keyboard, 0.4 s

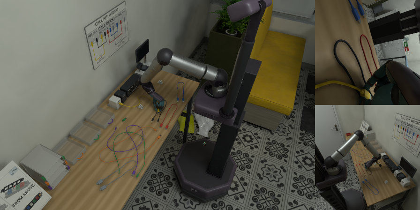R 11 1277 1198, -5 87 -50, 99 -2 -14, 6, tips 14 32 124, 15 61 126, 7 44 74, -10 40 66, -22 39 60. Base. Camera 2112, 0 72 70, 100 0 0

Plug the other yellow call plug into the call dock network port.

> x6 thumb 0 6 -3 index 1 -7 -3 middle 0 0 -2 ring 0 1 -2 little 1 0 -2
